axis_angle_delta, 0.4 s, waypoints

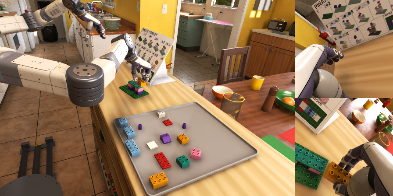R 627 -343 108, 1 1 -100, 98 -19 0, 27, tips 16 26 124, 23 68 125, 6 67 125, -10 43 56, -22 41 51. L 624 32 248, 0 0 -100, -100 0 0, 96, tips 15 12 123, 21 -106 124, 4 -106 125, -13 -107 122, -28 -104 102. Camera 29 -944 495, 64 59 -50, 69 -72 4

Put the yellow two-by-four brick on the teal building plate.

right position: 3.0 5.2 -2.0; rotation: -0.04 -0.01 1.00 4.5; gripper: 1.2; thumb: 0.0 1.2 -0.3; index: -0.1 -0.6 -0.1; middle: 0.0 -0.8 -0.2; ring: 0.0 -0.1 0.0; little: 0.0 0.0 0.0
left position: 0.0 0.0 0.0
